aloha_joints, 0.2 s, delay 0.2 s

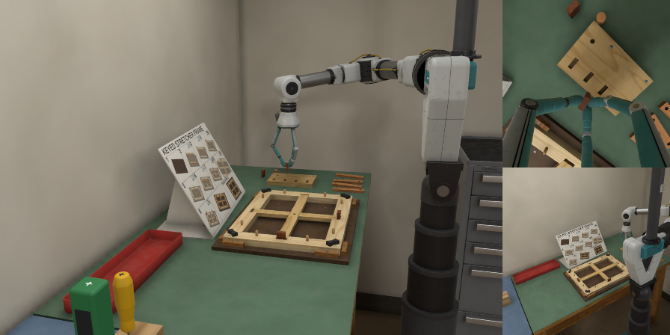R joints 88 63 -95 95 -92 82 20, 511 -318 91, 1 0 -100, -98 -21 -1, 7, tips 0 -13 199, 5 6 198, -7 6 198. Torso joints 417. Base. Camera 163 1333 556, 28 -92 -27, -96 -28 -2
[1.534, 1.098, -1.663, 1.658, -1.612, 1.432, 0.350, 0.04, 0.000, -0.013, 0.199, 0.005, 0.006, 0.198, -0.007, 0.006, 0.198, 0.417, 0.000, 0.000, 0.000]

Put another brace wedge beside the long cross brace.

[1.538, 1.077, -1.671, 1.820, -1.627, 1.410, 0.043, 0.00, 0.000, -0.005, 0.196, 0.001, 0.000, 0.196, -0.003, 0.001, 0.196, 0.416, 0.000, 0.000, 0.000]
